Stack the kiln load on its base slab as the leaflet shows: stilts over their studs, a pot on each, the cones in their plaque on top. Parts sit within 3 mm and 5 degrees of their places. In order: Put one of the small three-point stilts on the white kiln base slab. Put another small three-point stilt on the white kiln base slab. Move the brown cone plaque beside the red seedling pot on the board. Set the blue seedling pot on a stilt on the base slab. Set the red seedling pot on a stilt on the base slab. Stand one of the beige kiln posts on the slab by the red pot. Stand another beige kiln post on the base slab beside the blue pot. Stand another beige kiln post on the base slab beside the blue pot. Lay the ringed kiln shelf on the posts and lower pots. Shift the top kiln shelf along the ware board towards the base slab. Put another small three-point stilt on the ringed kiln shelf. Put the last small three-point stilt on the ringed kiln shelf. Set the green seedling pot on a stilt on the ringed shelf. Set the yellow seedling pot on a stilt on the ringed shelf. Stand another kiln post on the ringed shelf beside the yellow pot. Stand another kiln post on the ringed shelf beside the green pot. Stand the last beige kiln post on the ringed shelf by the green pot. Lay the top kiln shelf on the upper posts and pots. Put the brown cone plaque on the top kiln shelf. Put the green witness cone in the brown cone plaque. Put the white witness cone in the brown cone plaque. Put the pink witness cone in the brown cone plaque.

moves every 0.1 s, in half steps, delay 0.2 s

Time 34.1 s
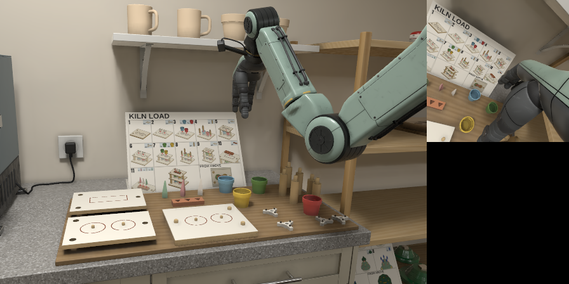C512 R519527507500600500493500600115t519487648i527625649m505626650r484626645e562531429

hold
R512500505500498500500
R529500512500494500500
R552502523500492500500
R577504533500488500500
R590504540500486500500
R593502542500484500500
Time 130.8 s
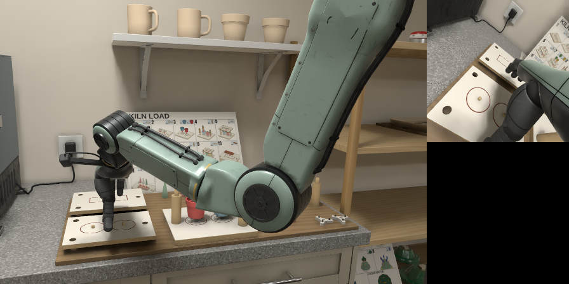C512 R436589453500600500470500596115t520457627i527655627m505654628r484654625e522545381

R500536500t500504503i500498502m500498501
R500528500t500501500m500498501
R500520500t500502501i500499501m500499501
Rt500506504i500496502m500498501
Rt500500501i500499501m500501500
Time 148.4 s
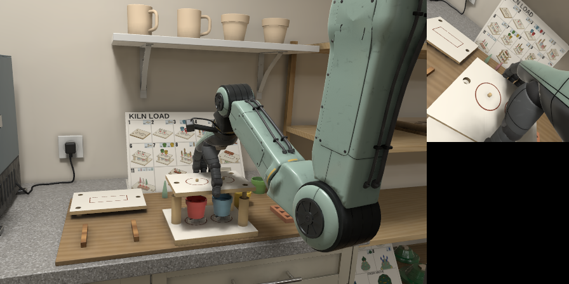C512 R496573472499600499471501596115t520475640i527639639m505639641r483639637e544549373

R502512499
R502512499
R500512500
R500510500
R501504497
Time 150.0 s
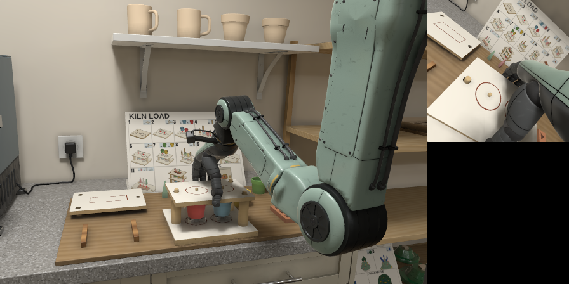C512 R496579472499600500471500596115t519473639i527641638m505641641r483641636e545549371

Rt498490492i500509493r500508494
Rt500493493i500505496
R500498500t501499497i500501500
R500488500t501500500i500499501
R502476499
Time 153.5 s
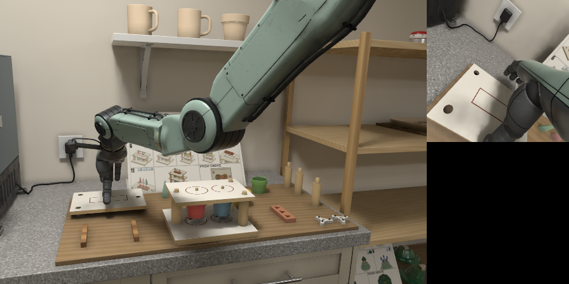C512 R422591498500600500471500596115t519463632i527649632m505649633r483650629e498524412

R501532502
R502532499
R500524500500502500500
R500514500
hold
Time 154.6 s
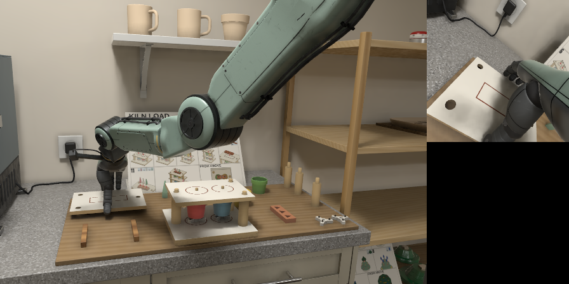C512 R422598498500600500471500596115t519467636i527645635m505646636r483645633e497522413

Ri500496503m500495504r500495504
Rt500501500i500495504m500495504r500495504
Rt500502500i500499500m500495503r500500499
Rt500504502m500500499
Rt500505503i500501499m500501499
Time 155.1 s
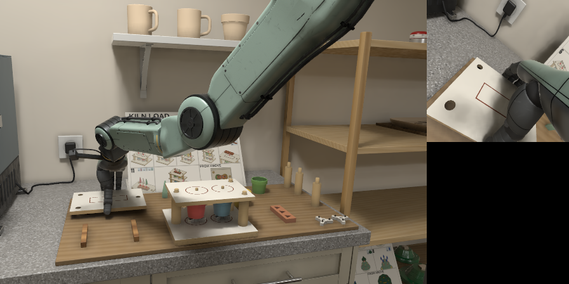C512 R422598499500600500471500596115t519470637i527641639m505640641r483640638e497522413

Rt501505503
Rt500503501i500498501m500497501
Rt501510503i500492503m500493502r500499501
Rt501518506i500487505m500490503r501497501
Rt501520507i500487505
Rt500520507r500497501
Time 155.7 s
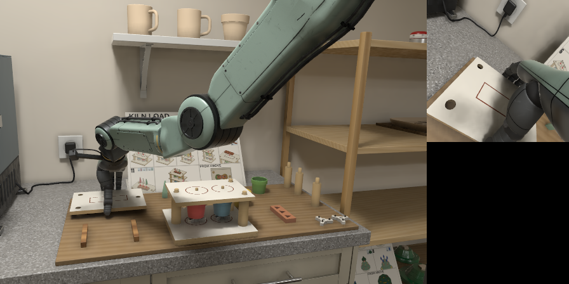C512 R422598498500600500471500596115t519474639i527640639m505640641r484640636e497522413

Rm500491503
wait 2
R501484497500496500500
R503466492500492500500
R504458482503480501500
R511460468500464500500
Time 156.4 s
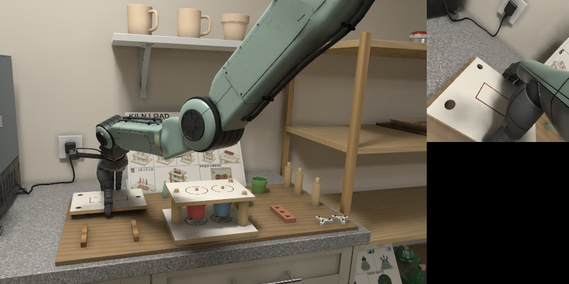C512 R422595497500600499468501595115t520475640i527640639m505640642r484640636e498524412

R518474455500452500500
R518484451500446500500t499518506m500491502
R519492448498442501500
R519490448498440501500
R519492445498440501500
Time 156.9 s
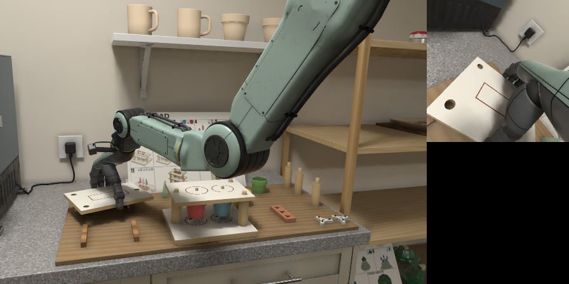C512 R427590485500600500430500571115t520475640i527639639m505639642r483640636e511534405

R519492444498440501500
R519490444498438501500
R521492444497438499500
R519492445497438499500
R519492444498438501500t498517506r501497501
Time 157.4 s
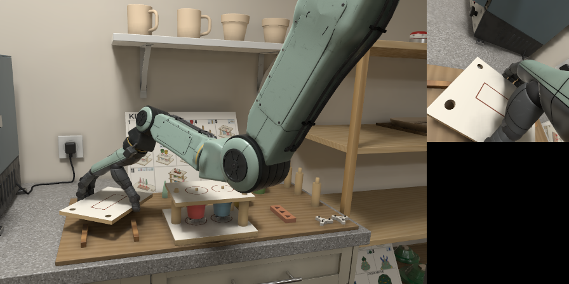C512 R432589469500600501402500520115t520475640i527639639m505639642r483640636e518538402

R519490444498438501500
R519490444497440499500
R516492452497448499500
R513496460499456498500
R509506473499470498500
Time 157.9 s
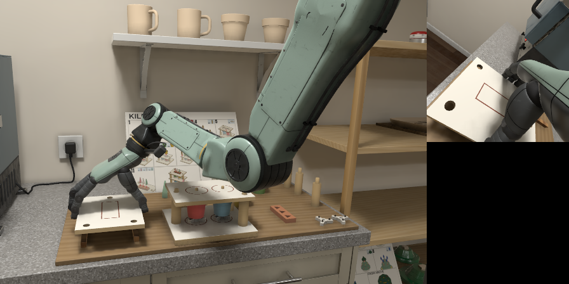C512 R437588454500600501407500464115t518474640i528639639m506639642r484640636e518538403

R504516485497482499500
R503512492t500517505r500497501
hold
hold
hold
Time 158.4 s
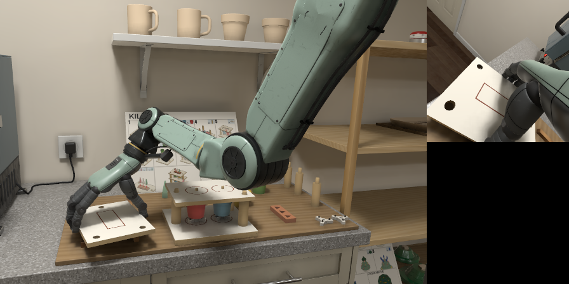C512 R439591450500600500414500449115t519474640i528639640m506639642r484639636e517537404

R500496500
hold
R498500501501500502500
R498506501502500504500
R502510499
R501510497501498502500
R500510500
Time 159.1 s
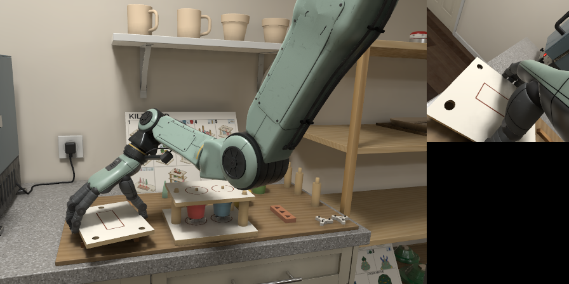C512 R438593450499600500414499449115t519474640i528639640m506639642r484639636e517537403

R500510500
R500510500
R502510499
R502504499
hold
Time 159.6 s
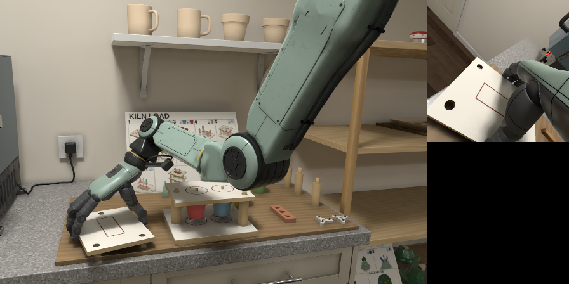C512 R438597450499600500414499449115t519474639i528639640m506639642r484639636e517537404

hold
R500500500t499509503i500494502m500495501r500499501
Rt500501500i500499500m500499500r500499500
Rt500499500i500501500m500501500r500500499
Rt497499499i500500499m500501499r500501499
R499500498t500498499i500500499r500501499
Rt499498499i500501499m500501499r500502499
Rt498496498i500505496m500504496r500505496
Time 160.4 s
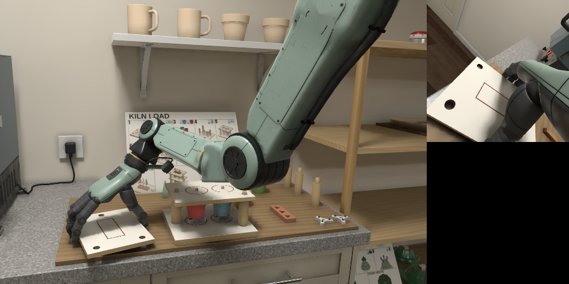C512 R438598450499600501414499449115t519473639i528641638m506641641r484641635e517537404

Rt498490492i500510493m500508493r500509493
Rt500493493i500508494r500507495
Rt502497496i500504497
Rt502500500i500500501
Rt501500500
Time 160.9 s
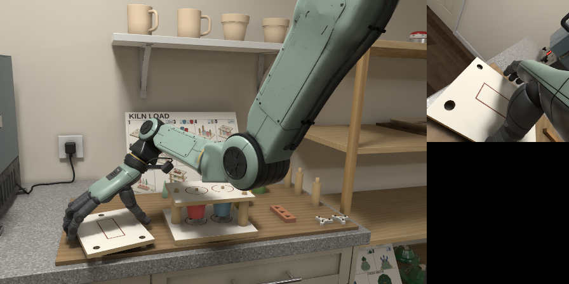C512 R438598450498600501414499449115t518463631i528650631m506648634r484649629e517537403

R500494500
R500484500
R500472500
R500462500
R502462499
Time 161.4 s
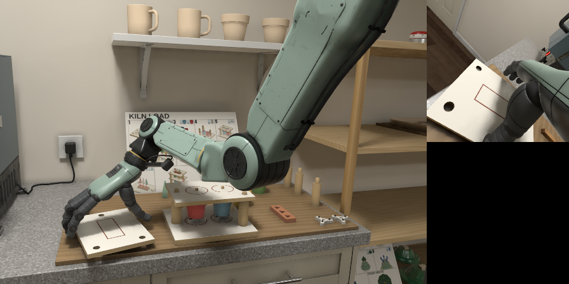C512 R438594450498600501414499449115t519463631i528649633m506649634r484650629e517537403

R500468500
R500480500
hold
R500498500
hold
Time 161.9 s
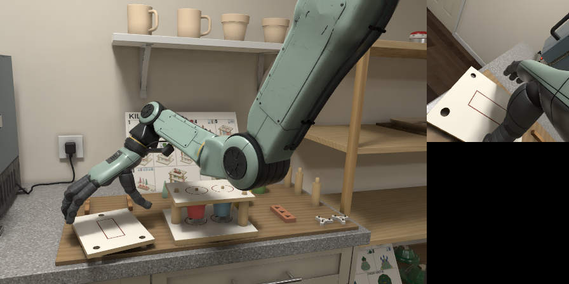C512 R438587450498600501414499449115t519463631i528649633m506649634r484650629e517537403

R500500500
Rt500500501i499499501
Rt500504505i497494505m499480505r500492504
Rt502511510i494486511m500439499r499454509
Rt501518513i494481513m501415472r501412485
Rt500519511i495482510m503430455r503414452
Rt502513506m502466463r503449449
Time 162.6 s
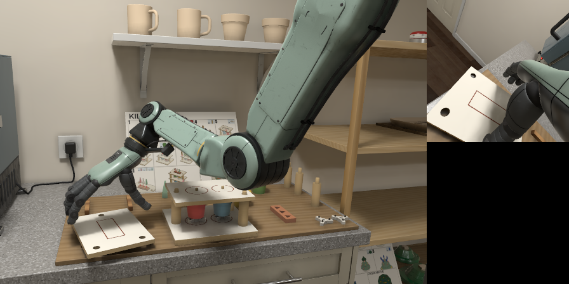C512 R438587450498600501414499449115t520470639i523641641m505606637r483619637e517537404

Rt499507502m501490483r502486469
Ri500498501m500497493r501498491
Rm500499495r500500493
hold
hold
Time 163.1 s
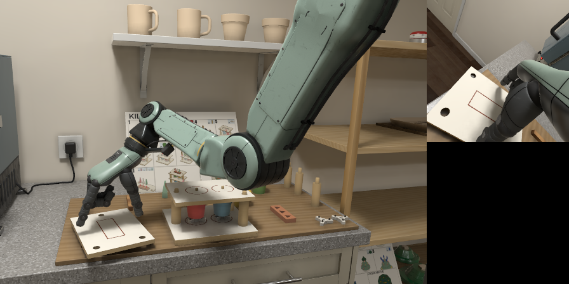C512 R438587450498600501414499449083t520487647i520626648m507553592r487549584e517537404

hold
hold
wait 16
R500480500t500509502i500497501
R501458502t500512502i500494502
R507440505500502500500t500514501i500491501
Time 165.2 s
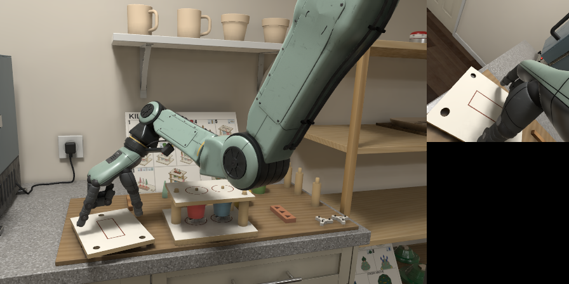C512 R438586450498600501414499449081t519489647i520624649m508553590r486549579e517537404

R518430509500504500500t500512500i500490500
R535440520500508500500t500510500i500490500
R555456533499512498500t500509499i500491500
R571470543497516499500t500509494i499490500
R579478550497518499500t501511486i500489494
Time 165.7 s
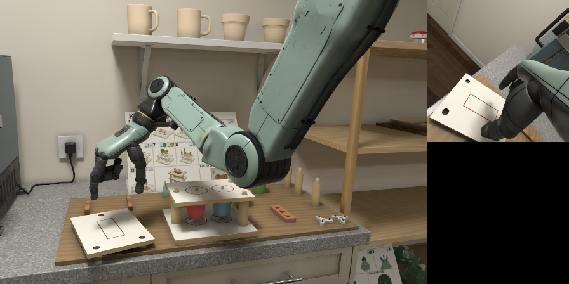C512 R446570455498600501411499454054t520508649i520609650m508553590r486549579e519537406

R584482551499520498500t502510482i501489488
R588484550499520498500t501505490i502490484
R591486546499520498500t501504493i501494488
R591488543499520498500i501497492
R594490540499520498500t501504497i500500501
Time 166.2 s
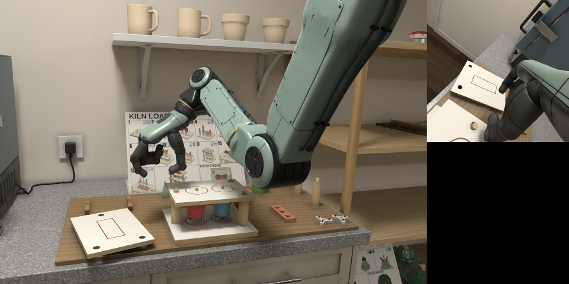C512 R470564468498600500404498472031t521522632i521591634m508553590r486549579e530539408

R595494537501520497500t500506498i500497502m500499498r500500499
R596496534501520497500t500500499i500498499m500499500r500499500
R598498529499520498500t499500502i500497497m500500499
R599502526499520498500t500497501i500503499m500500501
R598506522501520497500t500499500i500500499
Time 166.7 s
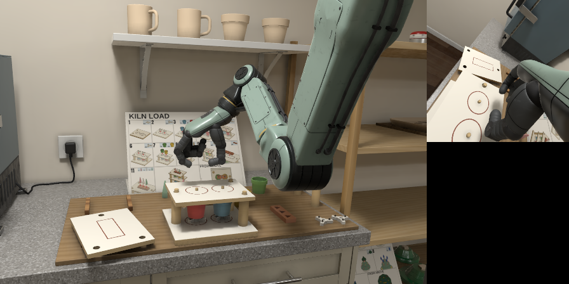C512 R497563478498600500400498491025t522525629i522588631m508552589r486548579e541540408

R600508517501520497500i500500499
R601510514499520498500
R600512512499520498500
R601514509499520498500
R600514508499520498500
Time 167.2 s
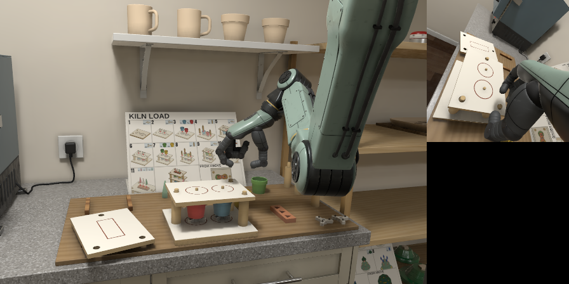C512 R525565483498600500401498511027t522524629i522588630m508552590r486548579e551541406

R600514508501520497500
R600514508501522497500
R600514508499520498500
R600514508499520498500
R600514508501520497500
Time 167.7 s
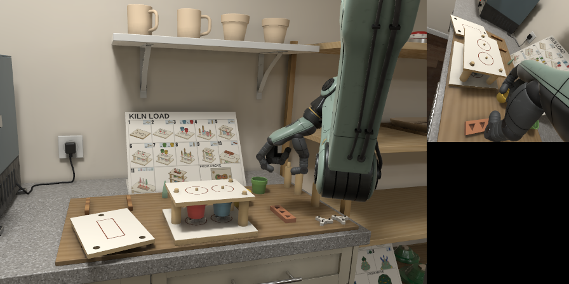C512 R553569485498600500405499530027t522524629i522588630m508552590r486548579e560541404

R600514508501520497500
R598516508499520498500
R593524507498518496500
R583534505500516496500
R564554506501514497500
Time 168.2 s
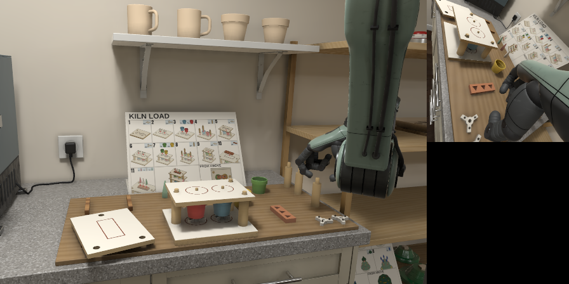C512 R581574487499600499412499548027t522524629i522588630m508552590r486548579e570539405

R543572505501510497500
R521572503501504497500
R506564499
R499554498
R497540499
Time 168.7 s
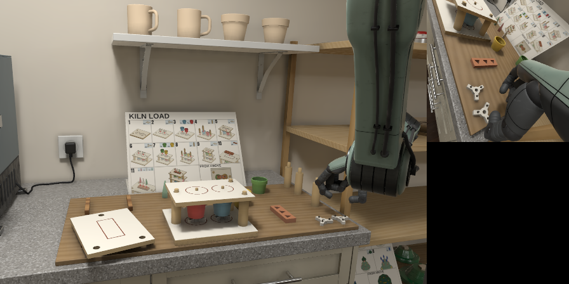C512 R592591488500600499416500554027t522524629i522588630m508552590r486548579e573539404

R498520501
R500506500
hold
hold
R498514501
R498526501500502500500
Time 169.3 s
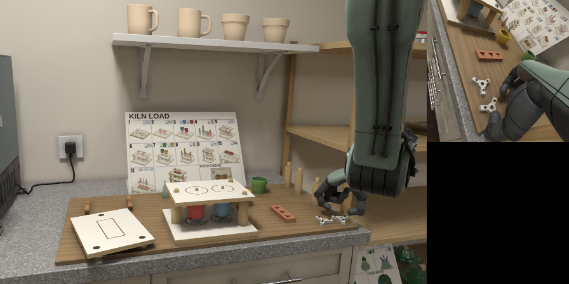C512 R592597488500600500416500554027t522524629i522588630m508552590r486548579e573539404

R499526498
R500520500
R500512500
hold
hold
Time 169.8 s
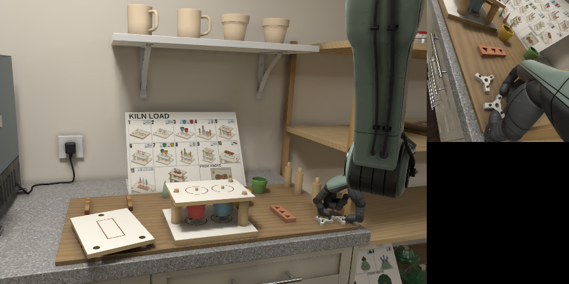C512 R591602488500600500416500555027t522524629i522588630m508552590r486548579e573539404

Rt500502500i500498500
Rt501505500i501495500
hold
Rt500504500i500495500
Ri500496500
Rt500502500i500496501
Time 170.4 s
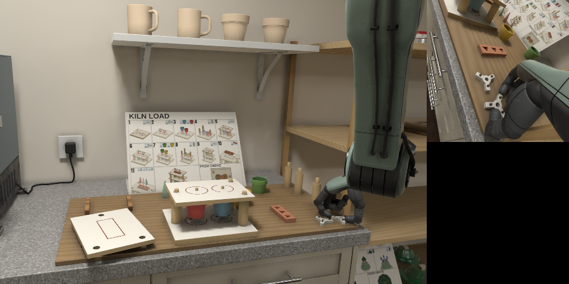C512 R591603488500600500416500555019t522529629i523583630m508552590r486548579e573539404

Rt500498500i500499500
Rt500501499i500498499m500500498r500501498
Rt501502498i501497498m500500496r500500496
hold
Rt501504499i501496499m500500496r500500496
Rm500500496r500500497
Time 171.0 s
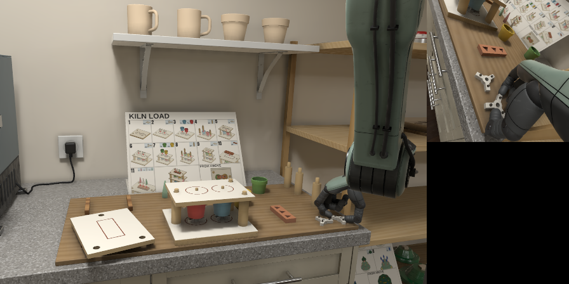C512 R591603488500600500416500555018t523530628i523581630m508552587r486548577e573539404

Rm500500496r500501497
R500496500t499503499i500495499m500500496r500501497
R500480500
R497460499m500500496r500501497
R492434497
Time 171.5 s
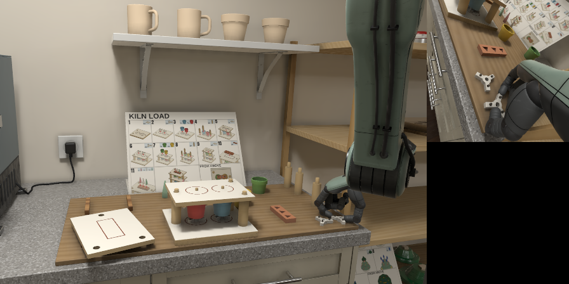C512 R591602488500600500416500555017t523531628i523581630m508552581r486549572e573539404

R483416497500504500500m500501497r500501497
R465412497498510501500
R447420493499512503500
R428436491499516503500m500501499r500501499
R412452491498520501500
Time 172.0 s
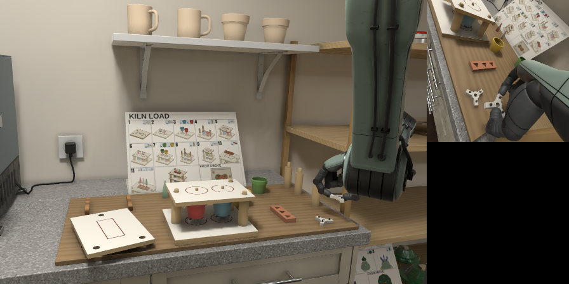C512 R586582487500600500419500559017t522531629i523581630m508553577r486551568e568541401

R402470489500522500500
R400486488500524500500
R399494486501524502500
R399496486501524502500
R400498488501524502500
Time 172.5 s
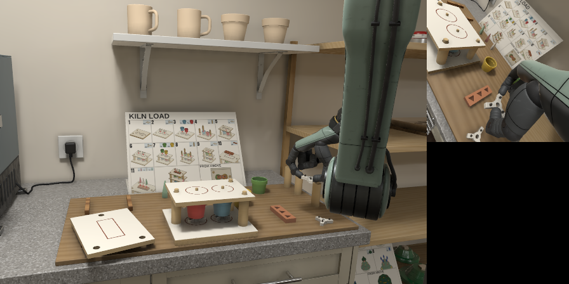C512 R561572484501600500433501574017t522531629i523581630m508554576r486551567e555547389

R398498489501524502500
R398498489500524500500
R397498487500524500500
R400498488501524502500
R404498488501524502500
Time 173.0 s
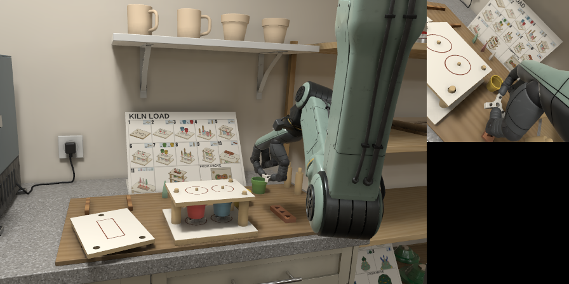C512 R532571481502600499453501588017t522531629i523581630m508554576r486551567e547549378

R414498490501520502500
R430500491501516502500
R454512494501510502500
R477522498501504502500
R490516498
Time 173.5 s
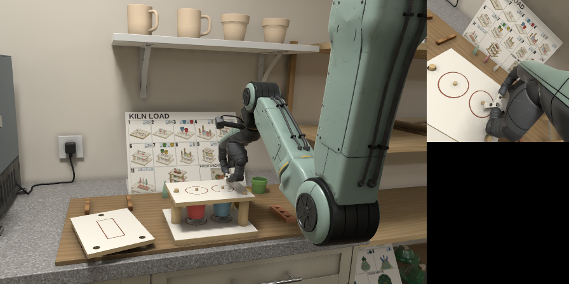C512 R509571478501600500471501596017t522531629i523581630m508554576r486551567e544549376

hold
hold
hold
R500506500500502500500
R502510499500504500500
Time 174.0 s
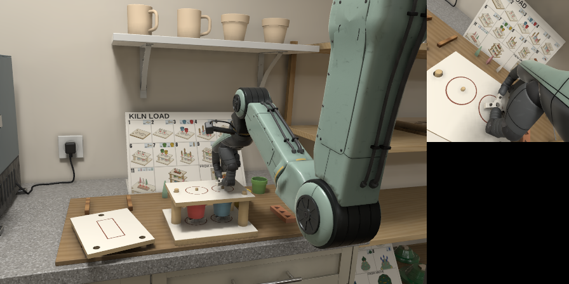C512 R507574478501600500472500596017t522531629i523581630m508554576r486551567e545549375

R502510499
R500510500501502502500
R500510500
R500510500
hold
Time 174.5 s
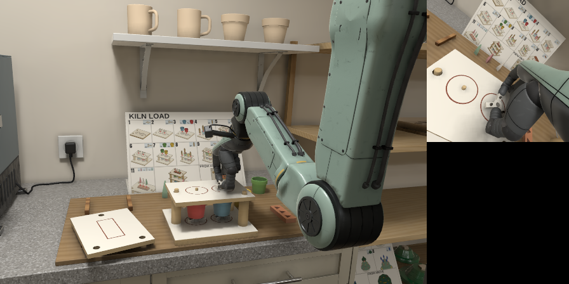C512 R507577478500600500474500597017t522531628i523581630m508554576r486551567e545549373

hold
Rt501502500i501496499
Rt500501500i500499500
Rt500499500i500501500
hold
Rt500499500i500501500
Rt500499500i500501500
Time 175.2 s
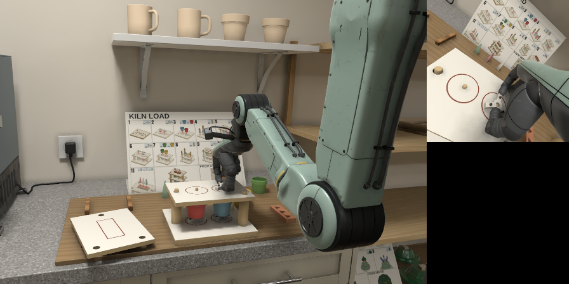C512 R507577478500600500474500597019t523530629i523582630m508554576r486551567e545549373

Rt500496500i500503500
Rt499492500i499508500m500499504r500499504
Ri498508500m500498508r500499506
Rt499497500i498507500m500498509r500499506
Rt500501500i499505500m500500508r500499507
Rm500500506r500499506
Ri499501500r500499505
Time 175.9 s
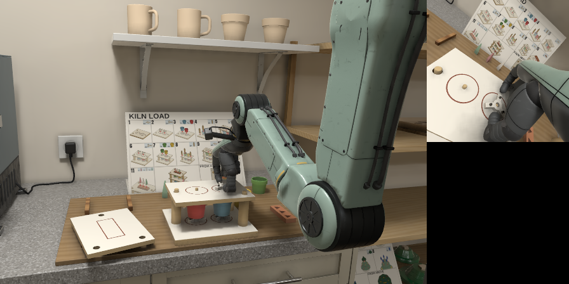C512 R507577478500600500474500597030t522522629i522591630m508552584r486550573e545549373

Rm500500502
Ri500499501
R500498500i500498501
R502482499497502499500
R509464500499506498500i500497500
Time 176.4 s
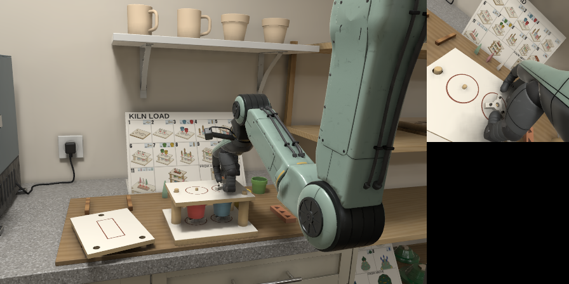C512 R507577478500600500474500597029t522524629i522592630m508552589r486549579e545549373

R530460501500520500500
R552470501500536500500
R568492501500546500500
R578514503499554498500
R585526504499560498500
